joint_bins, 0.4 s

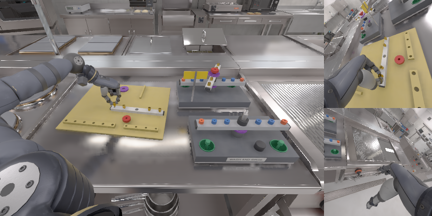R joints 126 69 -81 108 -88 98 -140, 458 -328 350, 0 0 -100, 100 0 0, 96, tips 15 -12 123, 21 106 124, 4 106 125, -13 107 122, -28 104 102. L joints 98 103 -99 86 115 -62 -48, 398 596 66, 0 -1 -100, -90 43 0, 1, tips 15 -34 124, 16 -56 125, 6 -45 64, -10 -42 57, -22 -42 51. Torso joints 677. Base. Head 41 39. Camera 114 57 499, 58 51 -64, 66 -75 0

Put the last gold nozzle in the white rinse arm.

128 128 128 128 128 128 128 255 128 128 128 128 128 128 128 128 128 128 128 128 128 128 128 125 120 121 111 138 131 109 1 128 128 128 128 128 128 128 128 128 128 128 128 128 128 128 128 128 128 128 128 128
